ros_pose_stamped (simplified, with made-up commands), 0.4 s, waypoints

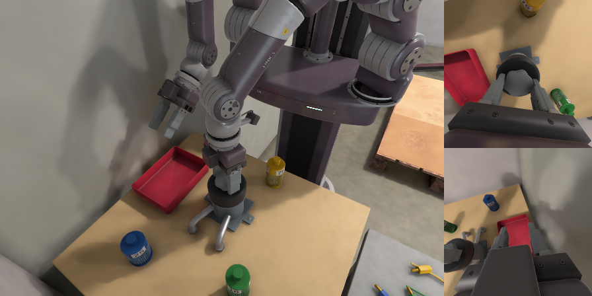R 419 -242 180, 78 -11 -62, -14 -99 0, 44. L 440 -32 129, 2 0 -100, 41 91 1, 54. Base. Camera 758 195 625, -57 -42 -71, -54 84 -5
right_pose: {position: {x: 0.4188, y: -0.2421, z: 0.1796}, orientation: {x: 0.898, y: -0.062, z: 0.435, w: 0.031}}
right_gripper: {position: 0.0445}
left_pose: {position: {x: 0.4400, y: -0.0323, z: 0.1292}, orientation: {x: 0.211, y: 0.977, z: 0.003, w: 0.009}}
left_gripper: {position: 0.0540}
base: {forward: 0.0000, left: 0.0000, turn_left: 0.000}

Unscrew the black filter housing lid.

right_pose: {position: {x: 0.4187, y: -0.2414, z: 0.1790}, orientation: {x: 0.898, y: -0.062, z: 0.435, w: 0.032}}
left_pose: {position: {x: 0.4377, y: -0.0307, z: 0.1303}, orientation: {x: -0.240, y: 0.971, z: -0.005, w: 0.000}}
left_gripper: {position: 0.0441}
base: {forward: -0.0003, left: 0.0000, turn_left: 0.000}
